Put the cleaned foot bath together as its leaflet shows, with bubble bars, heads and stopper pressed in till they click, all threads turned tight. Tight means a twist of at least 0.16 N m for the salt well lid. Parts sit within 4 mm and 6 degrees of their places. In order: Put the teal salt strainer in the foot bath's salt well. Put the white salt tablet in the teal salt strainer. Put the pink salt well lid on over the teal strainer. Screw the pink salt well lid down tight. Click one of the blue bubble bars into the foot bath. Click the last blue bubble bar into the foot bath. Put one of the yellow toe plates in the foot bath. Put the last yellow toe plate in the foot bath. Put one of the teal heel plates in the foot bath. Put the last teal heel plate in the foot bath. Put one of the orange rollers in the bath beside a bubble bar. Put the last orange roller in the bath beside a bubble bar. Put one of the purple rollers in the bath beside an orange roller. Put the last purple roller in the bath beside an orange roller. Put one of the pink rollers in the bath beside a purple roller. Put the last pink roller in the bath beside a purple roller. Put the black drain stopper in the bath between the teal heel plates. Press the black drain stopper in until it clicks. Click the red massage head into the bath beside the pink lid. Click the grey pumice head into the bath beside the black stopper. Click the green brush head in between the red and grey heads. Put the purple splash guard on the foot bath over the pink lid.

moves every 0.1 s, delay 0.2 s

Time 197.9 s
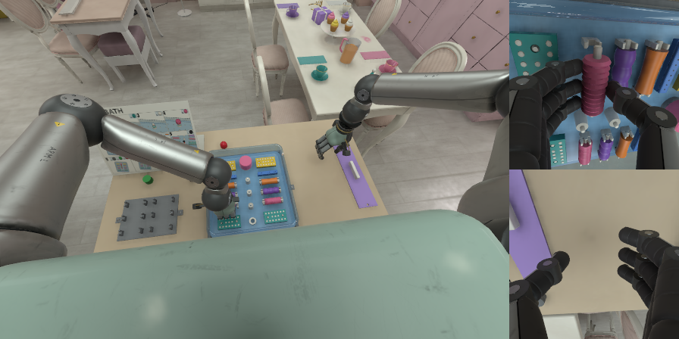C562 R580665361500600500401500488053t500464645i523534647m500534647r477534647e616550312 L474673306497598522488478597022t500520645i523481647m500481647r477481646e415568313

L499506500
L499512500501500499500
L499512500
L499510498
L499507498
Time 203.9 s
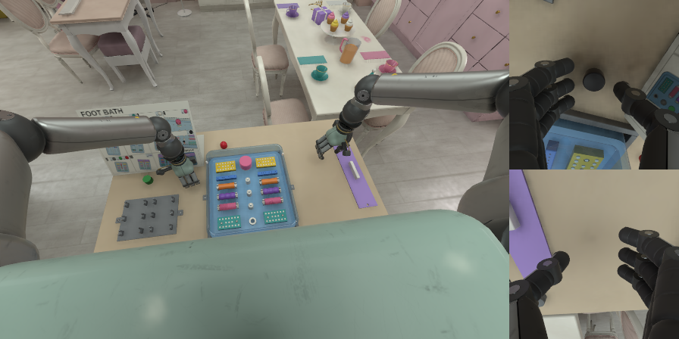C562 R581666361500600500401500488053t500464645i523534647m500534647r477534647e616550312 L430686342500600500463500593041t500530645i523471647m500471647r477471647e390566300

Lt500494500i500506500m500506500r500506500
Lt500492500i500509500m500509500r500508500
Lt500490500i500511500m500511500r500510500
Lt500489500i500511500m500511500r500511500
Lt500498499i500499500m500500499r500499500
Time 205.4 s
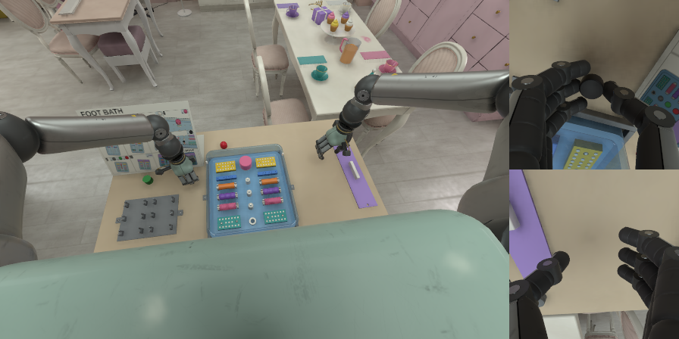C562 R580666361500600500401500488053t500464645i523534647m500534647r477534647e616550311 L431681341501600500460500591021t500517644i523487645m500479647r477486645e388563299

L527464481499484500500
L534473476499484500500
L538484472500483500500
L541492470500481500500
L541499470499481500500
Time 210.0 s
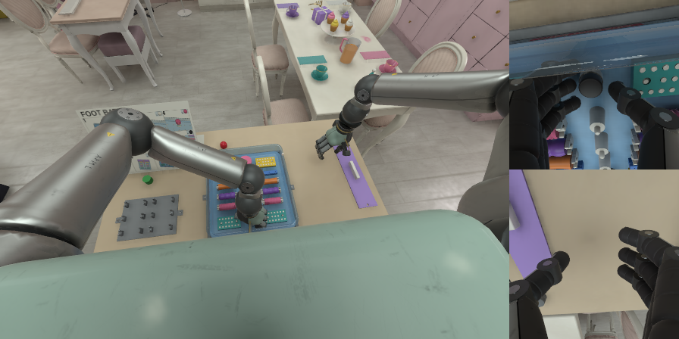C562 R580666361500600500401500488053t500464645i523534647m500534647r477534647e616550311 L498680293502600501400502509034t500525645i523476646m500473647r477478646e434577314

L500493498500500501500r500499500
L500487498i500498500
L493487499500501501500i500500501
L486491499i500501500
L485497500i500503500
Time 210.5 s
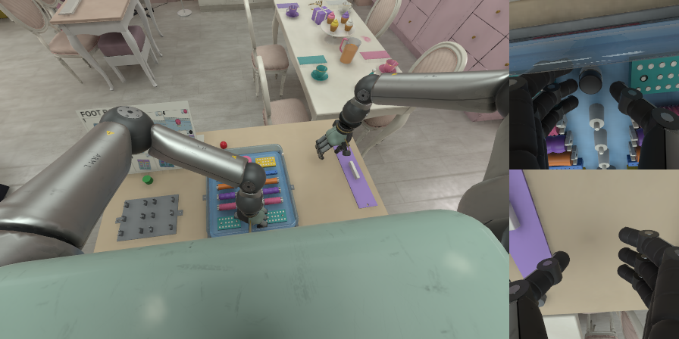C562 R580666361500600500401500488053t500464645i523534647m500534647r477534647e616550311 L498678293501600500400501508034t500526645i523470647m500475646r477475646e434576314

L488502500500500500500i500504500
L493506500i500504500
L498507500i500503500
L499509500
L498511500m500499502
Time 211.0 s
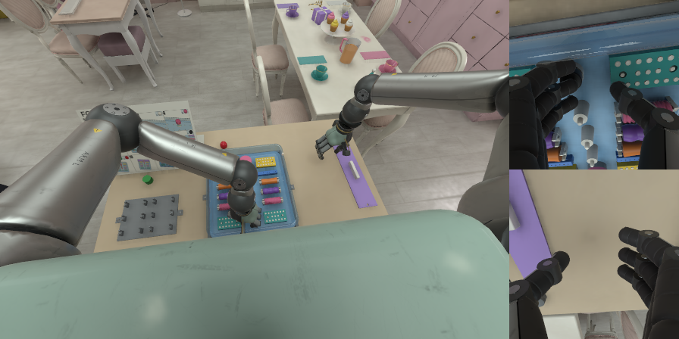C562 R580665361500600500401500488053t500464645i523534647m500534647r477534647e616550312 L492677293500600500400500509034t500527645i523473647m500475646r477475646e429575314

L497510500
L495510500m500495505
hold
Lm500493506
Lm500493507
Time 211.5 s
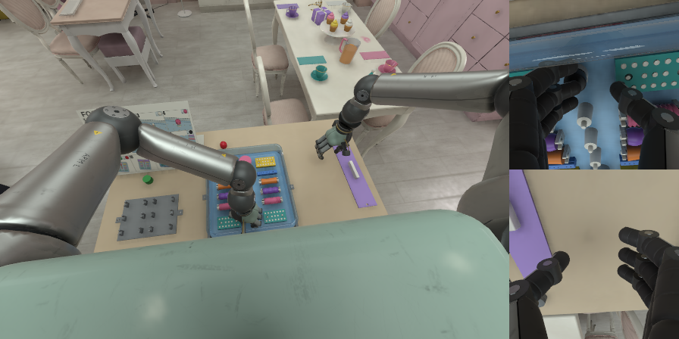C562 R580666361500600500401500488053t500464645i523534647m500534647r477534647e615551313 L493678294502600500400502509030t500527645i523474647m500479643r477475646e427576314

Lm500492507
L495508500m500491507
L495501500m500490507
L495493501m500489507e505492504
L492485509e498484505
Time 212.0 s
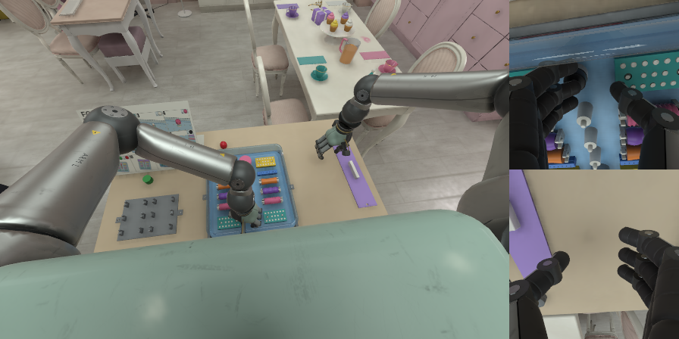C562 R580666361500600500401500488053t500464645i523534647m500534647r477534647e615551313 L493678294502600500400502509031t500527645i523474647m500478644r477475646e427575314

L487477519t500501500m500496501r500499501
L480476527500501501500t500505500i500496500m500500497r500495501
L475478534500502500500t500508500i500493500m500498496r500492500
L473479537500502500500t500508500i500492500r500492500
L473480538500502500500m500497498
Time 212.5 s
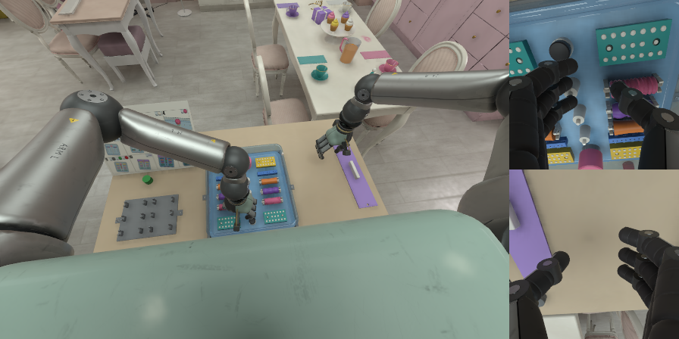C562 R580665361500600500401500488053t500464645i523534647m500534647r477534647e616550312 L486669301500600500400500510041t500528645i523474647m500469650r477474647e421566315

L475483534500502500500e479479495
L478484531e484480496
L483488523501501500500
L487491516
L493495508
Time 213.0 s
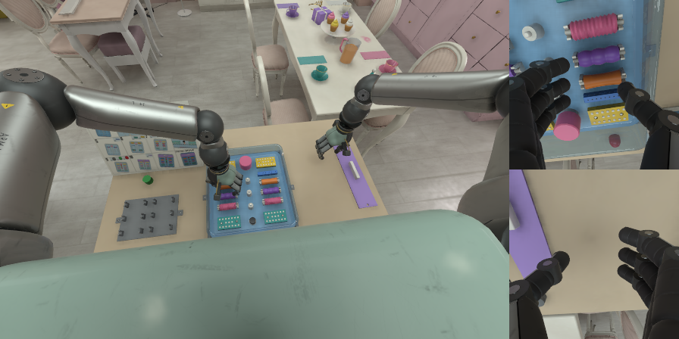C562 R580665361500600500401500488053t500464645i523534647m500534647r477534647e616550311 L473659321500600500401500513051t500535645i523466647m500466647r477466647e408554312

hold
hold
hold
hold
hold
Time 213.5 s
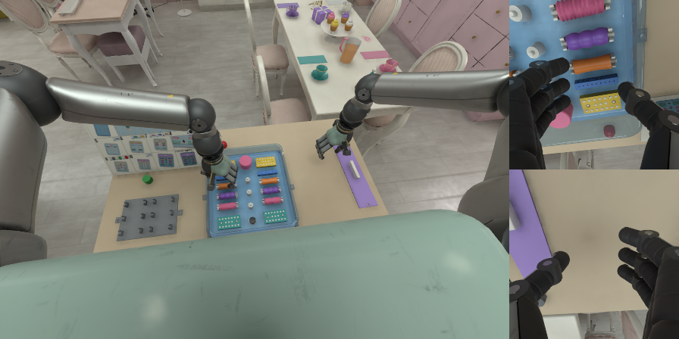C562 R580665361500600500401500488053t500464645i523534647m500534647r477534647e616550311 L470656326500600500401500514052t500535645i523466647m500466647r477466647e405552311

B506496500
B517489500
B529481500
B537476500
B541474500
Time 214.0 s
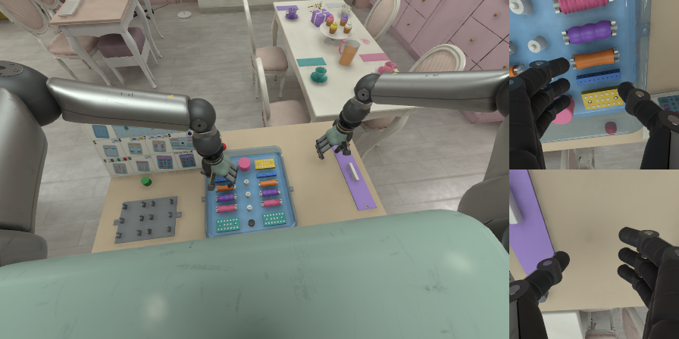C561 R581664362500600501401500488053t500464645i523534647m500534647r477534647e617550313 L470656327501600501401500514052t500535645i523466647m500466647r477466647e406552313

B542474500
B536477500
B528482500
B517489500
hold
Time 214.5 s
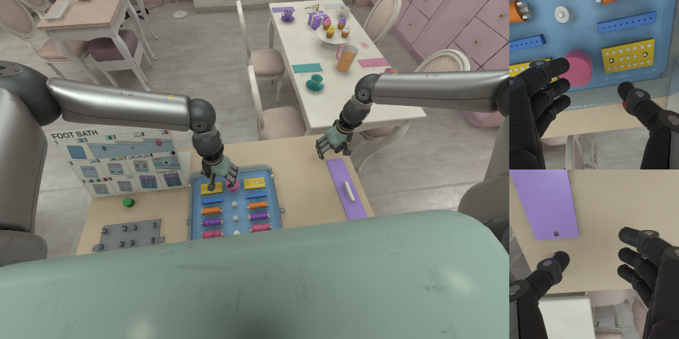C562 R580666360500600500401500488053t500464645i523534647m500534647r477534647e615550308 L470656325500600500401500514052t500535645i523466647m500466647r477466647e404552308

hold
hold
hold
hold
hold
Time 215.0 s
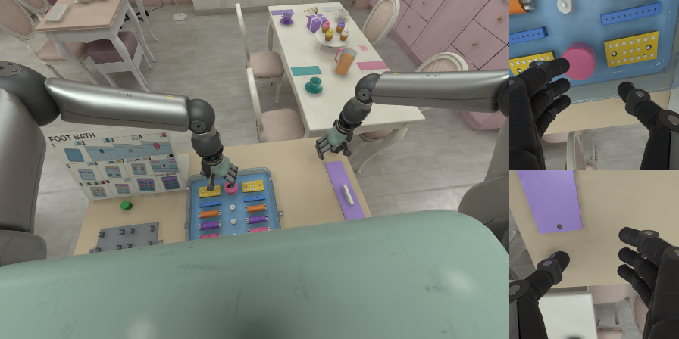C562 R580664361500600500401500488053t500464645i523534647m500534647r477534647e617550312 L470656326500600501401500514052t500535645i523466647m500466647r477466647e405552312

hold
hold
hold
hold
L494500507
